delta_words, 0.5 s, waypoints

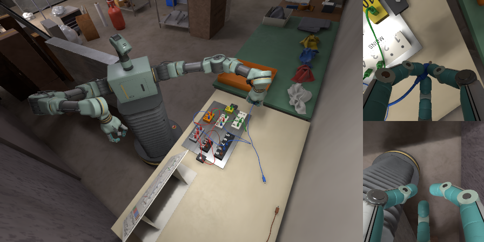R -411 719 456, 0 100 0, -97 0 -26, 23, tips 0 -19 146, 17 9 147, -17 10 147. L 372 780 679, 15 97 19, 59 -24 77, 9, tips 0 15 147, 12 0 144, -10 -2 143. Base. Camera 947, -8 80 59, 99 10 0

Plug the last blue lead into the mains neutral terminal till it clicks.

R right 0 tipaway 0 open 1t500500500i500500500m500500500 L left 45 down 21 near 15 tipnear 22 ccw 2 tipleft 17 close 9t500499500i484501492m514503492 B500500500
